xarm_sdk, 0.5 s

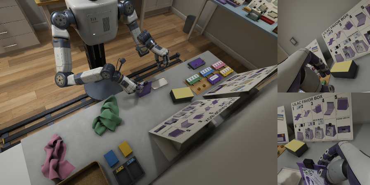R 588 30 104, 8 78 -62, 100 -6 5, 4, tips 15 35 124, 23 54 125, 7 55 125, -10 43 56, -22 42 51. L 562 228 168, 55 17 -82, -78 -25 -57, 23, tips 16 -11 125, 23 -49 125, 6 -50 125, -10 -43 56, -22 -42 51. Base. Camera 964 -326 802, -41 38 -83, 55 83 11
right.set_servo_cartesian([587.8, 29.7, 103.8, 175.2, -51.4, 90.3])
right.set_gripper_position(34)
right.move_thumb(14.9, 35.4, 123.9)
right.move_index(23.2, 54.0, 124.6)
right.move_middle(6.8, 54.5, 125.1)
right.move_ring(-10.3, 42.9, 56.1)
right.move_little(-21.9, 41.6, 51.2)
left.set_servo_cartesian([561.8, 228.3, 168.0, -145.1, 0.0, -72.3])
left.set_gripper_position(207)
left.move_thumb(15.8, -11.2, 125.4)
left.move_index(23.1, -49.0, 124.6)
left.move_middle(6.5, -50.3, 124.6)
left.move_ring(-9.9, -43.2, 55.9)
left.move_little(-21.5, -42.3, 50.8)
base.move(0.0, 0.0, 0.0)

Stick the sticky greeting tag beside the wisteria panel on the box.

right.set_servo_cartesian([587.9, 29.7, 103.6, 175.2, -51.5, 90.2])
right.set_gripper_position(249)
right.move_thumb(14.8, 25.2, 124.5)
right.move_index(23.3, 67.6, 125.6)
right.move_middle(6.4, 68.8, 125.1)
right.move_ring(-10.2, 40.2, 62.8)
right.move_little(-21.4, 39.9, 55.8)
left.set_servo_cartesian([562.0, 228.2, 168.1, -145.1, 0.0, -72.3])
left.move_thumb(15.8, -11.0, 125.4)
left.move_index(23.1, -49.2, 124.7)
left.move_ring(-10.2, -42.6, 55.7)
left.move_little(-21.5, -41.8, 51.1)
